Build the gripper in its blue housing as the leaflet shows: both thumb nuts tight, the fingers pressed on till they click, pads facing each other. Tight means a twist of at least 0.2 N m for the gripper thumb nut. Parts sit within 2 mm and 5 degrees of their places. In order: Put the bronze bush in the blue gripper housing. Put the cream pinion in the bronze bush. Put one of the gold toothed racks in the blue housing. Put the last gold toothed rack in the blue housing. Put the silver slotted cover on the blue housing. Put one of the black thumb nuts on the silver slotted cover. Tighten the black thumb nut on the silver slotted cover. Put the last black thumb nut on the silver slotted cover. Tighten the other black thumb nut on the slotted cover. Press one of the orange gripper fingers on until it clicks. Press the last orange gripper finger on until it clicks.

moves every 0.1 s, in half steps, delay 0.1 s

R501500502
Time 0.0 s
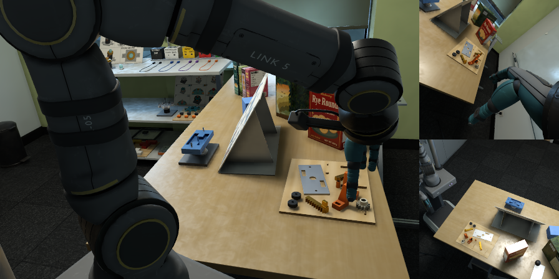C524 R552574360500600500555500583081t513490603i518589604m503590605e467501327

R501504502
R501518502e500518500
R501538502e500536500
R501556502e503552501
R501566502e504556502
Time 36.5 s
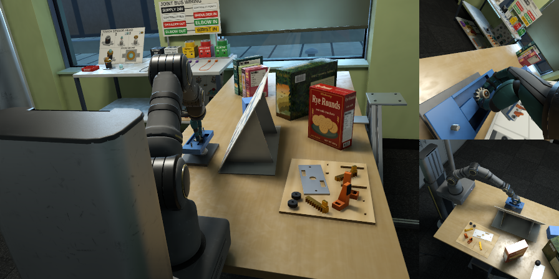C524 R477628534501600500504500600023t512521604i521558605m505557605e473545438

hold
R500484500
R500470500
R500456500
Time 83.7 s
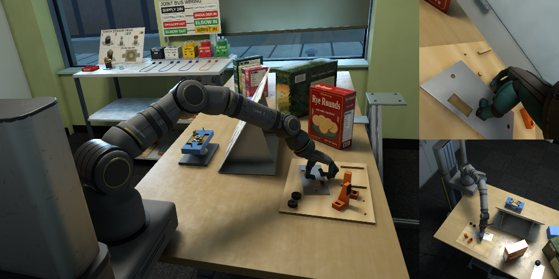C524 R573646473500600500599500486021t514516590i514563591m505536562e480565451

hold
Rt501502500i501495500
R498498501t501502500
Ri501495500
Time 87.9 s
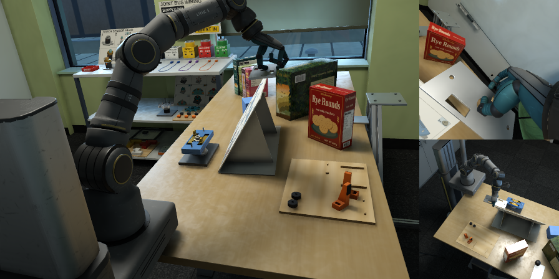C524 R537560492500600501598501481012t515521591i514555592m505537553e455534444

R354530602499508503500i502489495
R366568600500508500500
R380598596500506500500
R395620589500506500500
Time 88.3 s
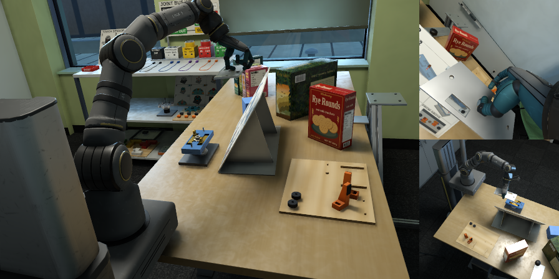C524 R515565508499600501597501477012t515521591i514555592m505537553e446534448

R404632584501506502500
R410640579
R415644576501504502500
R427646564501504502500
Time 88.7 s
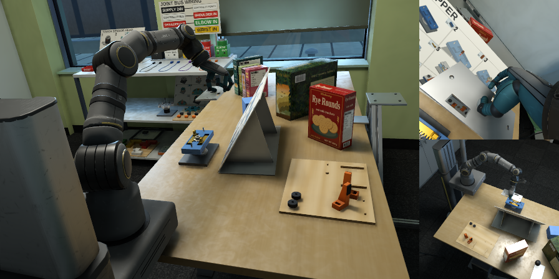C524 R499586522499600501597501474012t515521591i514555592m505537553e438539455

R445646548
R466634528
R483614515
R493584504
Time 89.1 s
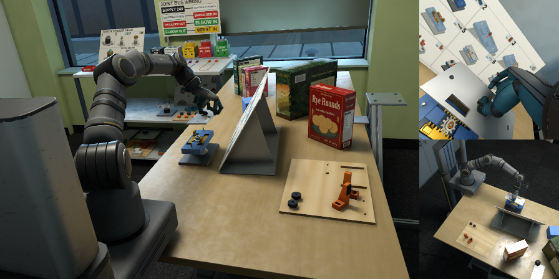C524 R491609530499600501596501472012t515521591i514555592m505537553e435548462

R498556501
R502530499
R502512499
hold
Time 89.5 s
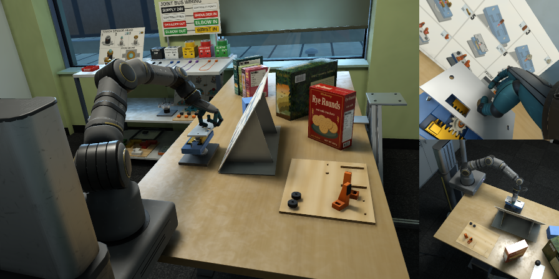C524 R490618530499600501596502472012t515521591i514555592m505537553e434552464

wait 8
R502498499
Rt499512494
hold
hold
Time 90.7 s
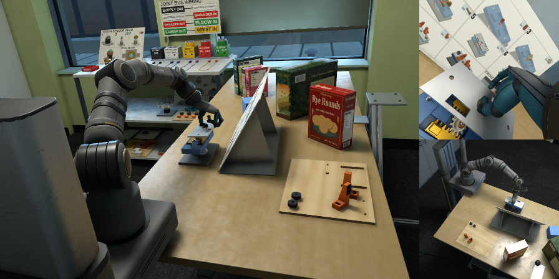C524 R490619530499600501596502472012t514521591i514555592m505537553e434552464

R496500500501500502500
R487504501504500502500
R473510505506498506500
R463514509509498506500
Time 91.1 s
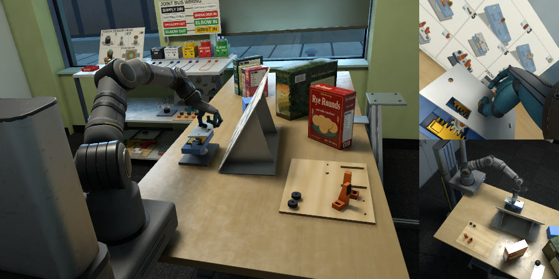C524 R489619530498600502596503472012t513522591i514555592m505537553e434552464

R464518511509498506500
R470520509508498505500
R482518504
R492514503
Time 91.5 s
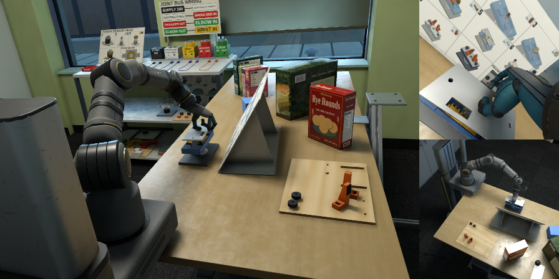C524 R483622532495600507596506474012t513522591i514555592m505537553e431551464

hold
hold
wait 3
R502498499503504501500
R500500500503508501500
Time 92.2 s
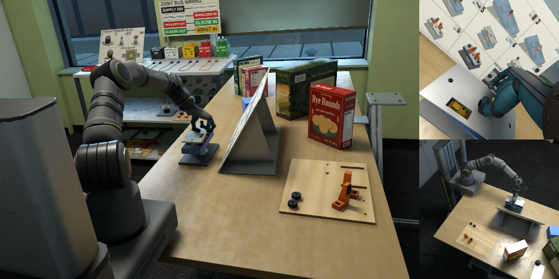C524 R483624532495600507596507474012t513522591i514555592m505537553e431551464

R500500500503510501500
R500500500503512501500
R502502499
R503504501
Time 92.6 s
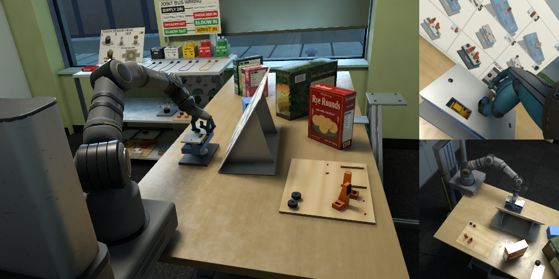C524 R483624532495599509595507470012t513522591i514555592m505537553e431552464

R503504501
R500506500
R500506500t502512494i502490496
R500506500
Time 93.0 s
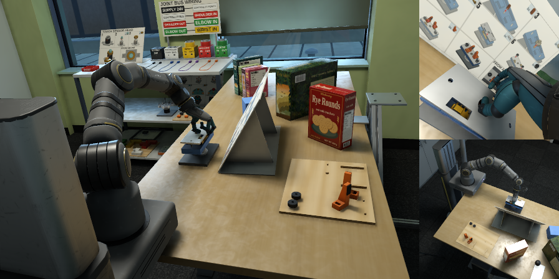C524 R483625533495599509594508468012t513522591i514555592m505537553e431552465

hold
R502500499
hold
hold
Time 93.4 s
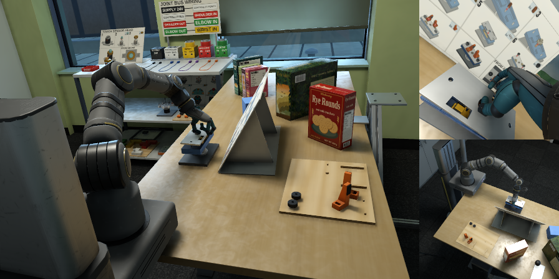C524 R483626533495599509594508468012t514522591i515555592m505537553e431553465

hold
R502500499
R502502499501500497500
R500504500499500494500
R499506498
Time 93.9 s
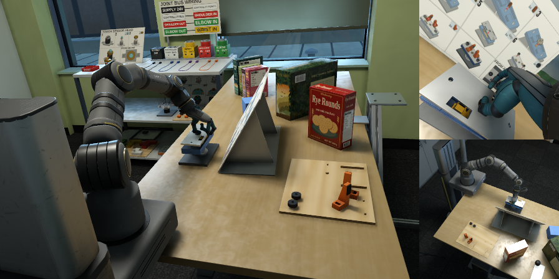C524 R483626533496599510594507468012t514522591i515555592m505537553e431553465

R499506498497500495500
hold
R502500499
hold
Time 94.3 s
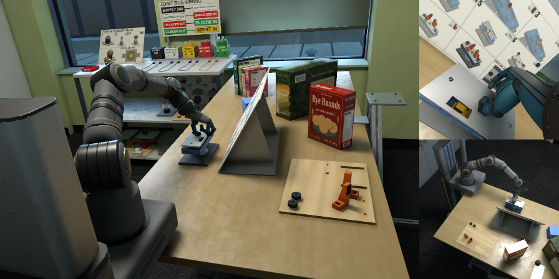C524 R483627532499600508595504468012t514522591i515555592m505537553e430554465

hold
Rt501509495i501492496
R500500500t501507496i500493498
Rt501506496i500495498
R502502499t501505497
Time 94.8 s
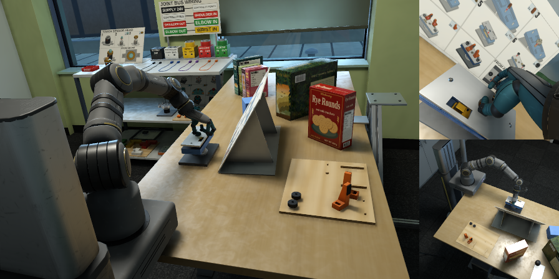C524 R483627532499600508595504468012t514522591i514555593m505537553e430554466

Rt501504497i501496498
Rt501503498m500500501
Rt501502498
Rm500500502
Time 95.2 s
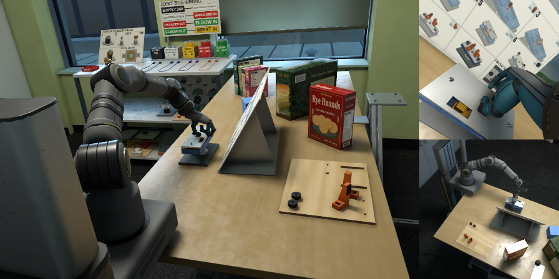C524 R483628532499600508595504468012t514522591i515556592m505537553e430554466

Rm500500502
Rt500502499i500496498m500500502
R500500500m500500502
Rt500498501i500503500m500499503
Rt499495501i499507501m500500505
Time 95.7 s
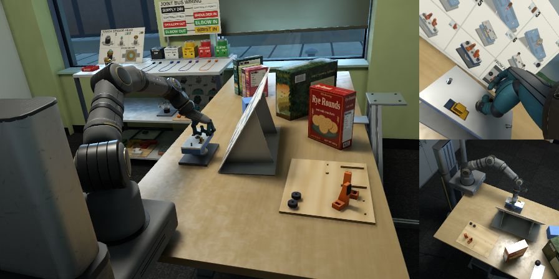C524 R483628532499600508595504468008t515524589i515551590m505537556e430554466

Rt499494501i499509501m500500506
hold
hold
hold
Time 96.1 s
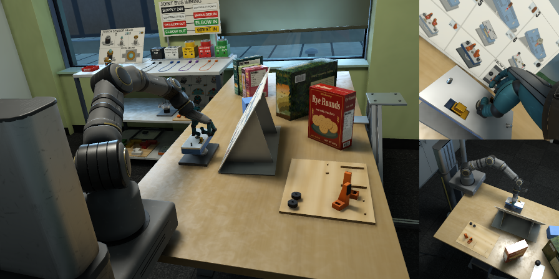C524 R483628532499600508595504468017t514519590i514560591m505537562e430554466

hold
R500486500
R502466499
R502428499
R503394498
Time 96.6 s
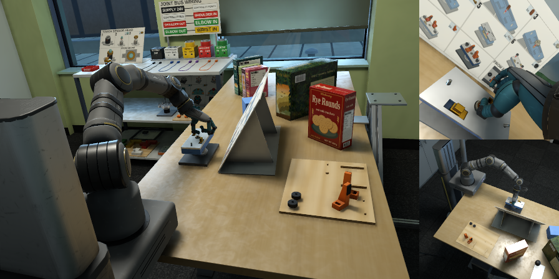C524 R483625532499600508595504468018t514518591i514561591m505537562e430554465

R509360492
R520340483
R546340460497496499500
R570350435497494499500
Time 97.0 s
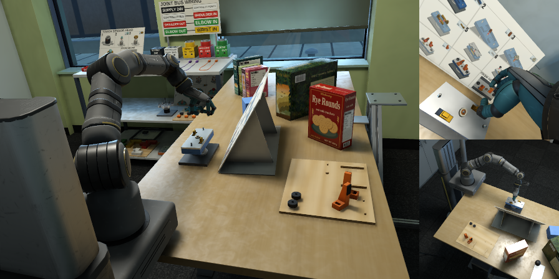C524 R484604531499600508595504468018t514518591i514561591m505537562e431547461

R591366415497492499500
R602376403497490499500
R610388396496490500500
R617400392494488499500
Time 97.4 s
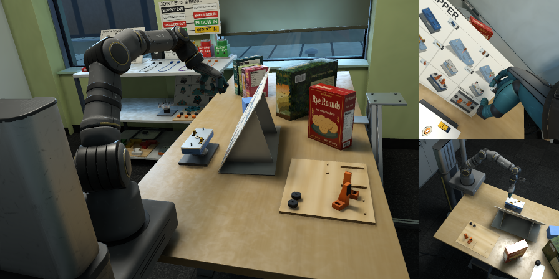C524 R498582518499600507596503472018t514518591i514561591m505537562e435536452

R622418386494488499500
R628438380496488498500
R632462375496488498500
R636484373496488498500
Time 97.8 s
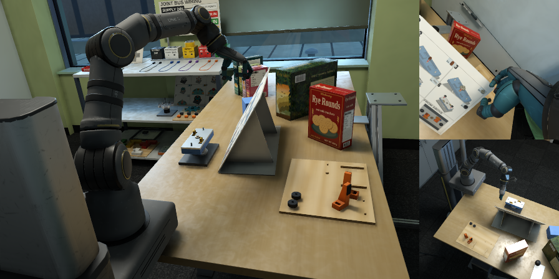C524 R517569500499600505598502479018t514518591i514561591m505537562e441529442

R635512376496488498500
R632536378496488498500
R626566384496488498500
R619586388497488499500
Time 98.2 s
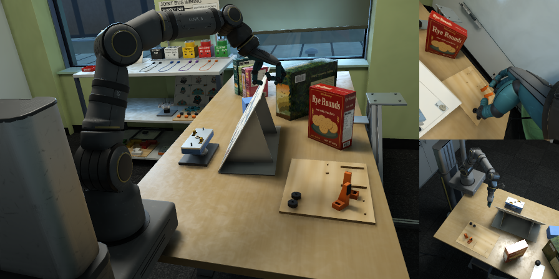C524 R538571481499600502599501485018t514518591i514561591m505537562e447527436

R610598396497488499500
R602600406497490499500
R582596423498492497500
R561588443
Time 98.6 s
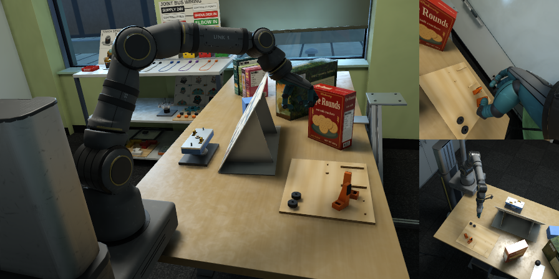C524 R556586464499600500600501492018t514518591i514561591m505537562e456529435

R535570466
R518552484
R507530496
R502516499500500500500
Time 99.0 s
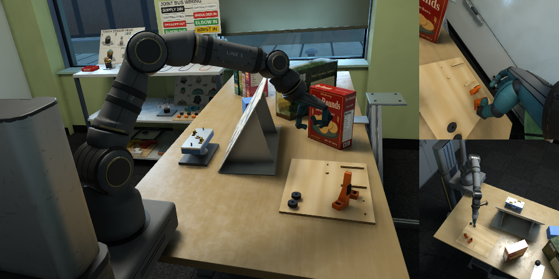C524 R562597458500600500600500493018t514518591i514561591m505537562e462532436

hold
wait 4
R501498502
R499498503
hold
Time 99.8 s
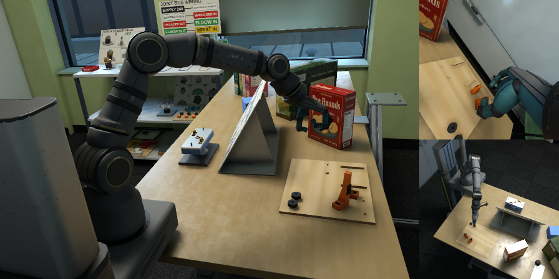C524 R562598458500600500600500493018t514518591i514561591m505537562e462533436

R499500503
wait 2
Rt500500501i500501502
Rt501496507i500507509m499500510
Rt501486513i501517513m499511529
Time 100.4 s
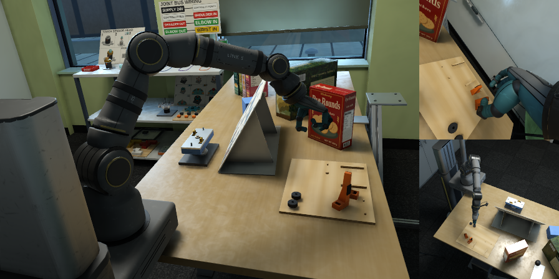C524 R562598459500600500600500493019t514518591i514562593m505537563e462533436

Rt501476512i504522510m499537540
Rt500476505i506519503m501549531
Rt498485500i503509501m501538514
Ri503505500m501523502
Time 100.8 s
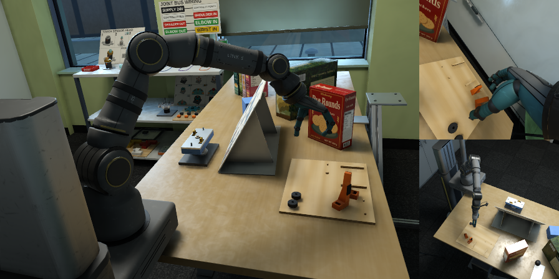C524 R562598459500600500600500493074t515494604i518586605m505575605e462533436

hold
Rt500499500
B498502500
B490509500
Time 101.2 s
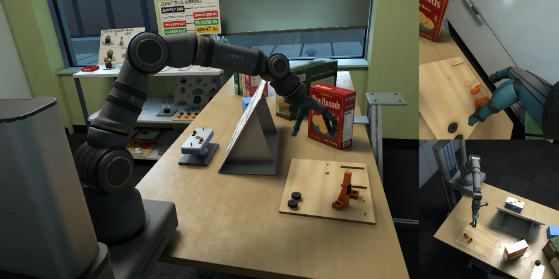C524 R562598459500600500600500493081t513489603i520587605m505589606e462533436

B478518500
B470525499
B470525499
B479518500
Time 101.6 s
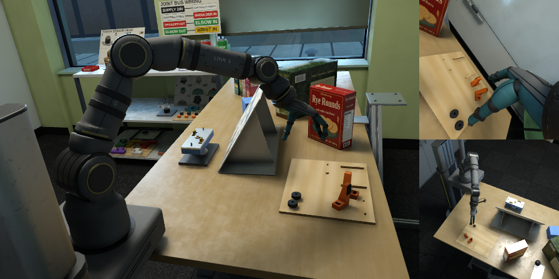C524 R552598452500600500600500493081t513489603i520587605m505590606e454533431

hold
hold
hold
hold
